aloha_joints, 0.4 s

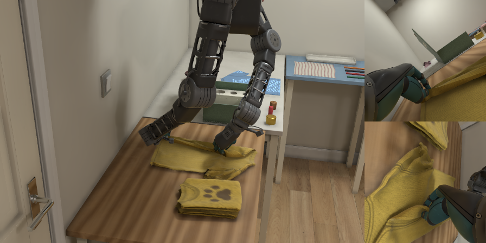R joints -33 -3 -63 70 -70 -71 38, 2 26 42, 7 -65 -76, 74 54 -40, 0, tips 16 47 121, 21 60 125, 3 56 124, -13 53 122. L joints 6 11 -50 53 114 -50 -127, 267 -54 30, -3 -55 -84, 4 83 -55, 0, tips 16 -49 120, 24 -57 125, 3 -55 124, -12 -52 122. Torso joints 633. Base. Camera -72 1683 965, 14 -89 -44, -99 -16 2
[0.109, 0.196, -0.869, 0.920, 1.992, -0.873, -2.216, 0.00, 0.016, -0.049, 0.120, 0.024, -0.057, 0.125, 0.003, -0.055, 0.124, -0.012, -0.052, 0.122, -0.581, -0.050, -1.104, 1.227, -1.215, -1.233, 0.659, 0.00, 0.016, 0.047, 0.121, 0.021, 0.060, 0.125, 0.003, 0.056, 0.124, -0.013, 0.053, 0.122, 0.633, 0.000, 0.000, 0.000]

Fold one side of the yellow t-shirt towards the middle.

[0.113, 0.176, -0.849, 0.871, 2.015, -0.909, -2.267, 0.00, 0.020, -0.074, 0.105, 0.019, -0.036, 0.115, 0.004, -0.046, 0.119, -0.012, -0.052, 0.122, -0.539, -0.077, -1.134, 1.152, -1.191, -1.267, 0.684, 0.00, 0.020, 0.074, 0.105, 0.020, 0.037, 0.116, 0.004, 0.046, 0.119, -0.013, 0.053, 0.122, 0.632, 0.000, 0.000, 0.000]
